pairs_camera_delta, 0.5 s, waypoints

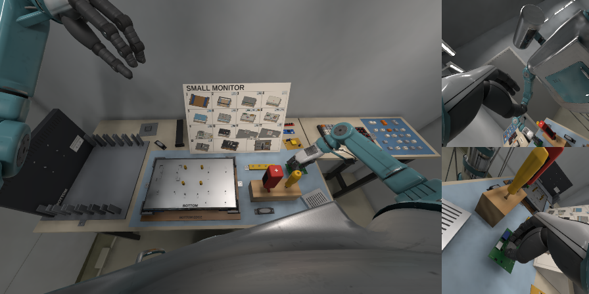R 338 91 688, 2 57 82, -99 11 -5, 17, tips 15 28 124, 21 59 125, 4 59 125. L -155 -139 258, 57 70 43, -66 8 74, 34, tips 15 -22 124, 21 -72 125, 4 -71 125. Base. Head -16 54. Camera 658, 0 -58 -81

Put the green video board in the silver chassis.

R: position x=-143 y=-101 z=-19 rotation rx=-0.1 ry=+5.5 rz=-0.9 grip=-15 thumb thumb_x=+1 thumb_y=+16 thumb_z=-5 index index_x=+0 index_y=-10 index_z=-4 middle middle_x=+0 middle_y=-5 middle_z=-2 | L: position x=-1 y=+0 z=+1 grip=+1 thumb thumb_x=+0 thumb_y=+0 thumb_z=+0 index index_x=+0 index_y=+0 index_z=-1 middle middle_x=+0 middle_y=+0 middle_z=+0 | base forward=+0 left=+0 turn_left=+0.0
